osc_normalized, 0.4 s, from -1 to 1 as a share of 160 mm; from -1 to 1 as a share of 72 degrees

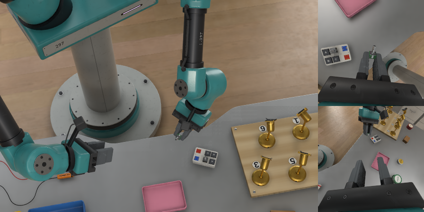R 674 -264 231, 7 86 -51, 91 15 39, 30. L 672 -14 86, 7 -51 -86, -92 -36 14, 13. Camera 1292 -445 1398, -47 27 -84, 54 84 -3

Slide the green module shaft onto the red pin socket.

[0.002, 0.414, -0.057, 0.000, 0.000, 0.000, 0.35, 0.057, 0.031, 0.081, -0.126, -0.059, -0.162, 1.00]
